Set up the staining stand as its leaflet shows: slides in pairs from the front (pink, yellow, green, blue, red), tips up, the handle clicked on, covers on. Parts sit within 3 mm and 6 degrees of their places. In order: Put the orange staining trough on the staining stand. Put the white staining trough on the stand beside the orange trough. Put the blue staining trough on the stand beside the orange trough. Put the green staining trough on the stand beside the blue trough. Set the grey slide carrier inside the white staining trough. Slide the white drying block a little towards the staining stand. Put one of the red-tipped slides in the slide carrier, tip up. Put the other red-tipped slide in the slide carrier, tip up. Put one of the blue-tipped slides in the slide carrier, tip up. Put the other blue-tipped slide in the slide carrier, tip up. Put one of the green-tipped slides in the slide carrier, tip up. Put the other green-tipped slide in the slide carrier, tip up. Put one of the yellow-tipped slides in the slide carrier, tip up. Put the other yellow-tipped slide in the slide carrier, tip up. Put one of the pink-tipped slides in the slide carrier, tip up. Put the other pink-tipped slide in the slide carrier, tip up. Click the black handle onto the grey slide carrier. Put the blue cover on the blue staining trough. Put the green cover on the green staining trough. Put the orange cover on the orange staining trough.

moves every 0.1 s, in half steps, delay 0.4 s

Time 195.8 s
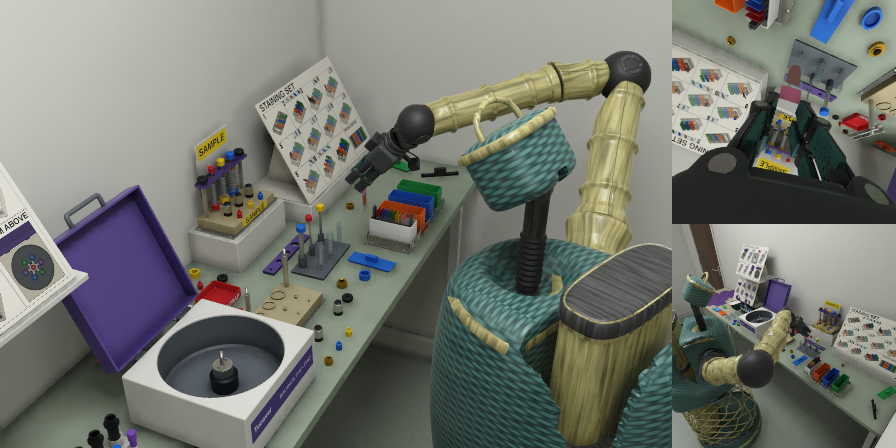C531 R506723674446575538458516411025e653664674

R549544523500502498500e547560501
R521554510e517536505
R504556503e500520508
R500548500e497514507
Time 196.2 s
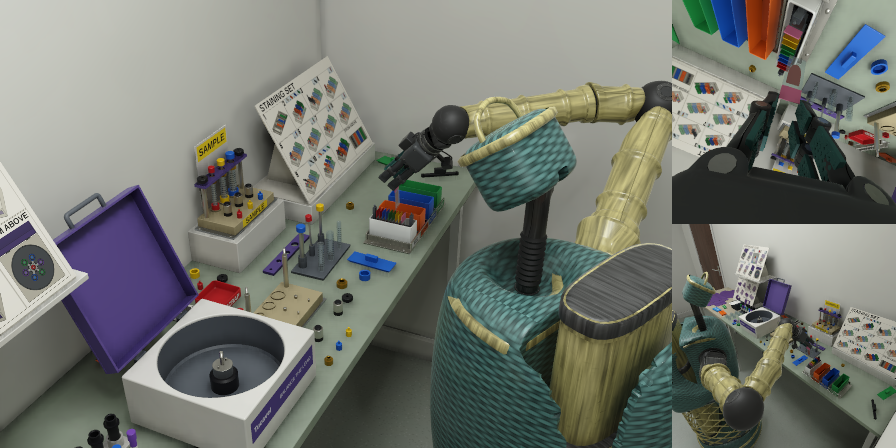C531 R528729686447575540457517411025e676682675

R500530498e497510506
hold
hold
hold
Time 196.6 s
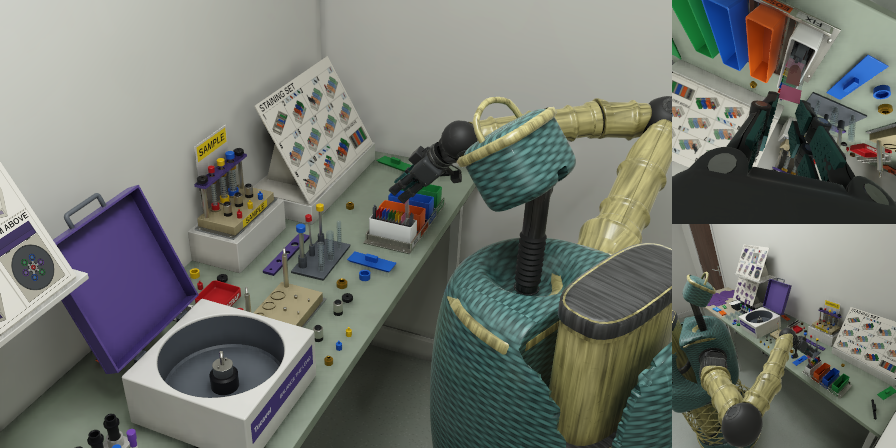C531 R533740688448575540457518411025e683692675

R496500499
R496504501500500498500
R496508501
R496510499500502498500
